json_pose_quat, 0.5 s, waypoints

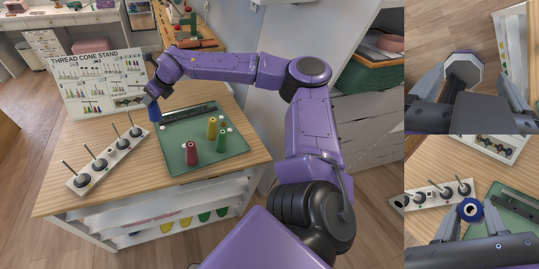R 645 -280 235, 58 19 -79, 31 -95 0, 41. L 427 278 228, 0 0 -100, 56 -83 0, 94. Base. Camera 109 -53 641, 50 -45 -74, -67 -74 0
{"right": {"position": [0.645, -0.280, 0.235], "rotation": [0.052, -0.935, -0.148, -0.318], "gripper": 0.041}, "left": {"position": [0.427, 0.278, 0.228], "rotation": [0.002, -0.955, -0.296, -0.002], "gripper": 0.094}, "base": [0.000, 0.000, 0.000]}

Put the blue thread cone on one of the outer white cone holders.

{"right": {"position": [0.735, -0.212, 0.263], "rotation": [0.049, -0.934, -0.148, -0.322], "gripper": 0.031}, "left": {"position": [0.427, 0.278, 0.227], "rotation": [0.001, -0.955, -0.295, -0.001]}}
